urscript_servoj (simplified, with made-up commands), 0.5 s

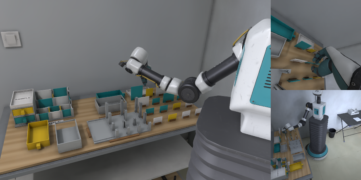R joints 35 5 72 -36 -99 49, 521 -378 201, -25 -12 -96, 42 -91 0, 16, tips 15 31 124, 23 63 125, 6 62 125, -10 40 66, -21 39 60. Torso joints 438. Base. Camera 106 638 692, 38 -81 -44, -90 -44 3
servoj([0.6134, 0.0814, 1.2493, -0.6328, -1.7236, 0.8596])
rq_move(212)
set_thumb([0.015, 0.031, 0.124])
set_index([0.023, 0.063, 0.125])
set_middle([0.006, 0.062, 0.125])
set_ring([-0.010, 0.040, 0.066])
set_little([-0.021, 0.039, 0.060])
set_torso([0.438])
set_base([0.000, 0.000, 0.0000])

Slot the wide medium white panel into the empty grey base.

servoj([0.6189, 0.0786, 1.2381, -0.6352, -1.7200, 0.8623])
rq_move(213)
set_index([0.024, 0.063, 0.125])
set_middle([0.006, 0.062, 0.126])
set_ring([-0.010, 0.041, 0.066])
set_little([-0.021, 0.039, 0.059])
set_base([-0.061, -0.076, 0.1942])
